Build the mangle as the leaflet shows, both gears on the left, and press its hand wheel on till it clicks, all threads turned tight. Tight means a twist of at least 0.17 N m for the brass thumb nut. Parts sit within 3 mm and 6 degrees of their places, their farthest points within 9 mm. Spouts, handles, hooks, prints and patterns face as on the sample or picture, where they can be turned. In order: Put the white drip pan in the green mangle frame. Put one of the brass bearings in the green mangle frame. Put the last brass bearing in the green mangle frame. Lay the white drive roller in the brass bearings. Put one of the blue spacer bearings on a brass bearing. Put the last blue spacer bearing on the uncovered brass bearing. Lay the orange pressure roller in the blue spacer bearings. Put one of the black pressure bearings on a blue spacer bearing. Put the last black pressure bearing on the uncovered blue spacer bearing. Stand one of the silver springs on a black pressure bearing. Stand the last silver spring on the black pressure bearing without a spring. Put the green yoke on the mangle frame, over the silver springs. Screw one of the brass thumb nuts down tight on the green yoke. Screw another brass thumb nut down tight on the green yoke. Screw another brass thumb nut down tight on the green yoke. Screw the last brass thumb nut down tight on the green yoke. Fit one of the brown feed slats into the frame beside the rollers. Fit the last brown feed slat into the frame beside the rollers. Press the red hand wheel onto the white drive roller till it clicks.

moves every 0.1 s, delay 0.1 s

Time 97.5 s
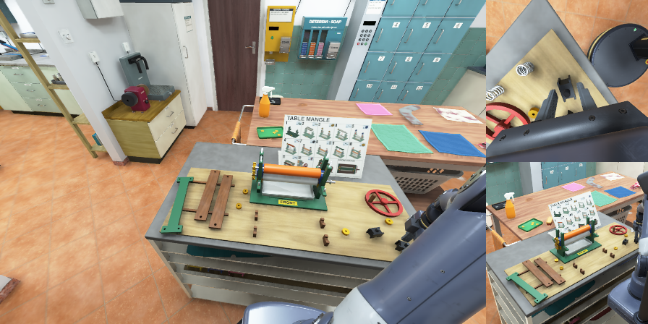C541 R642657321500600501449501414040e588544283

R499500500500501500478
hold
hold
hold
hold
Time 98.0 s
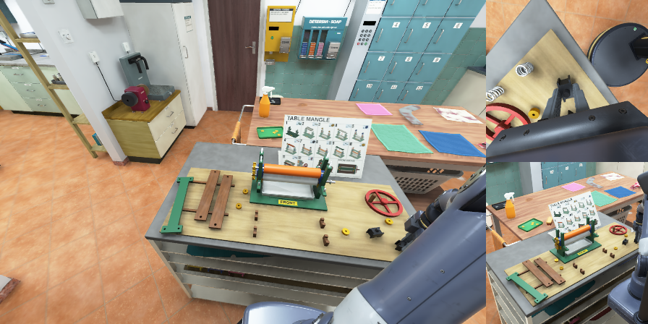C541 R642657321500600501448501414025e588544284

hold
R500489499500500500490
R500479499
R498471501
R495468504500502500500
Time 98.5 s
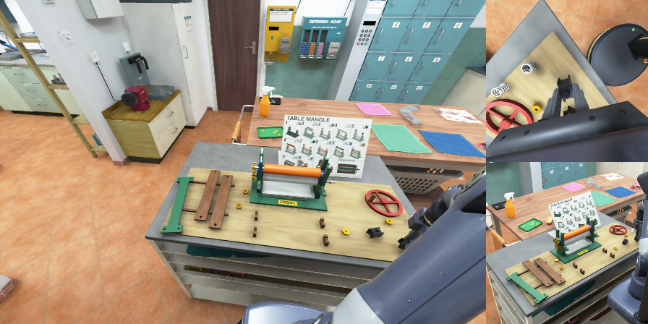C541 R641651321500600501448501414024e586543282

R488466512500508500500
R480467520499513500500
R474465527500516500500
R471466529500518500500
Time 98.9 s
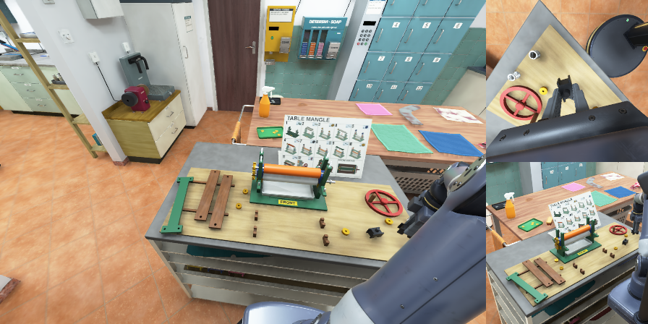C541 R635636328500600500437500422024e578538280

R470466530500519501500
R471467530500519501500
R471466530501519500500
R471467530501519500500
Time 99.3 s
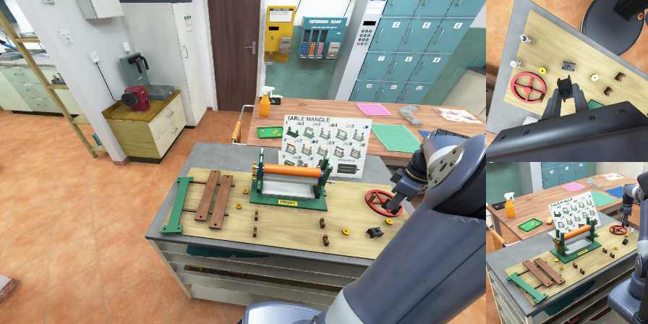C541 R622621341500600500418500443024e570535281

R469469531500519501500
R468473533500519501500
R466478535501519500500
R465481537501519500500
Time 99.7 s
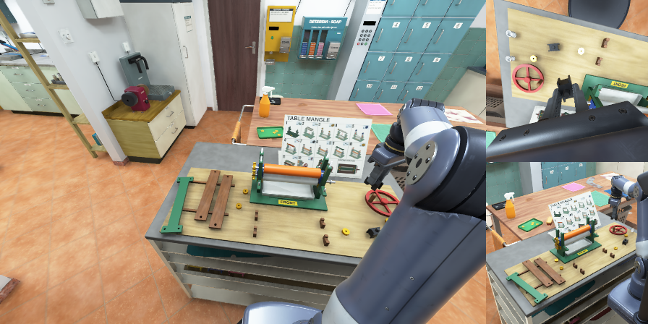C541 R609608356500600501405500469024e565535284

R465483537500519501500
R464484537500520501500
R464484536501519500500
R466486534501518500500
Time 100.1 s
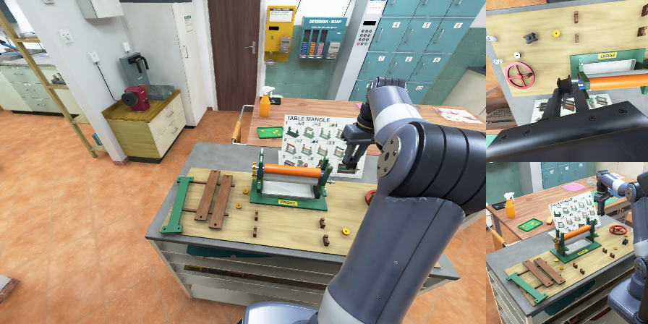C541 R593601372500600501400500498024e562538292

R476496525500513500500
R486506514500508500500
R495506505
hold
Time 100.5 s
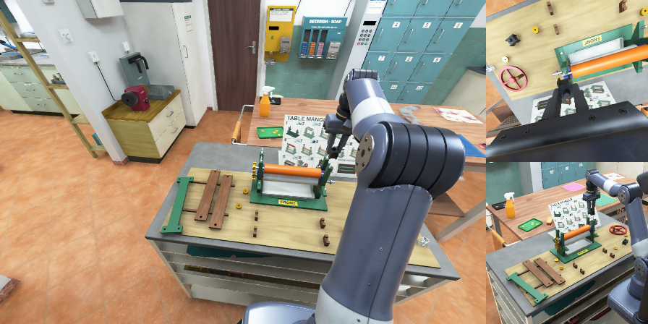C541 R584601381500600500401500515024e559541300

hold
hold
R500499499
hold
R501499498
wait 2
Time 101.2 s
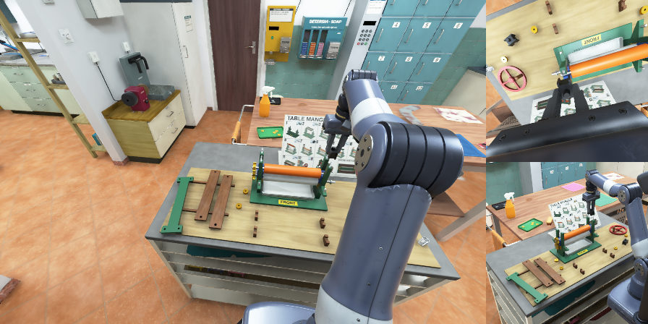C541 R584601382500600501401500515024e559541300

hold
R500504499500500501500
R500508500
R500512500
